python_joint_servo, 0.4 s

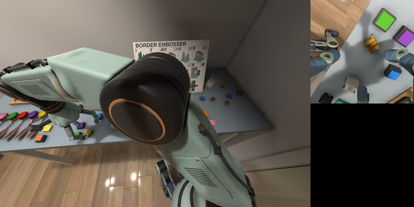R joints -52 27 72 -11 79 64, 360 410 81, -6 -8 -99, 98 -18 -5, 77, tips 0 -47 147, 40 23 147, -40 23 147. Torso joints 72. Base. Camera 77 185 507, 57 -20 -80, -34 -94 0
arm.servo_j([-0.903, 0.463, 1.254, -0.187, 1.386, 1.124])
arm.gripper.move(0.077)
arm.move_thumb(0.000, -0.047, 0.147)
arm.move_index(0.040, 0.023, 0.147)
arm.move_middle(-0.040, 0.023, 0.147)
torso.move(0.072)
base.move(0.000, 0.000, 0.000)

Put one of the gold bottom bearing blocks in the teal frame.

arm.servo_j([-0.902, 0.470, 1.270, -0.189, 1.364, 1.119])
